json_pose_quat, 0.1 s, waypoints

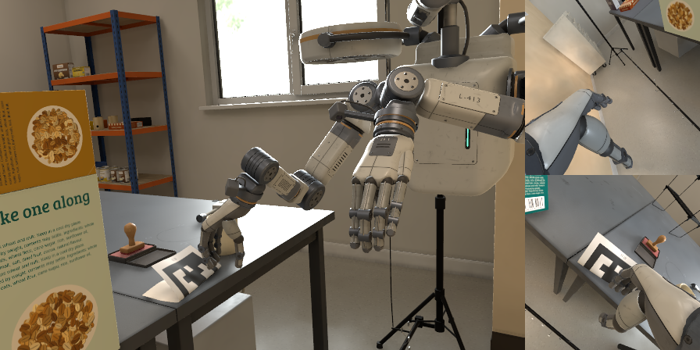R 440 -375 793, 3 9 -100, 19 -98 -9, 50, tips 15 14 125, 21 79 126, 4 79 125, -13 80 121, -28 81 110. L 531 -16 931, 0 0 -100, -100 0 0, 96, tips 15 12 123, 21 -106 124, 4 -106 125, -13 -107 122, -28 -104 102. Camera 1153 202 1136, -82 -54 -17, -54 84 -7
{"right": {"position": [0.440, -0.375, 0.793], "rotation": [0.045, -0.994, -0.094, -0.018], "gripper": 0.050, "thumb": [0.015, 0.014, 0.125], "index": [0.021, 0.079, 0.126], "middle": [0.004, 0.079, 0.125], "ring": [-0.013, 0.080, 0.121], "little": [-0.028, 0.081, 0.110]}, "left": {"position": [0.531, -0.016, 0.931], "rotation": [0.000, -0.707, 0.707, 0.000], "gripper": 0.096, "thumb": [0.015, 0.012, 0.123], "index": [0.021, -0.106, 0.124], "middle": [0.004, -0.106, 0.125], "ring": [-0.013, -0.107, 0.122], "little": [-0.028, -0.104, 0.102]}}

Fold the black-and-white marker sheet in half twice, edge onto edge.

{"right": {"position": [0.479, -0.369, 0.792], "rotation": [0.044, -0.995, -0.092, -0.021], "gripper": 0.049, "thumb": [0.015, 0.015, 0.125], "index": [0.021, 0.080, 0.126], "middle": [0.004, 0.080, 0.125], "little": [-0.028, 0.082, 0.109]}, "left": {"position": [0.531, -0.016, 0.930]}}
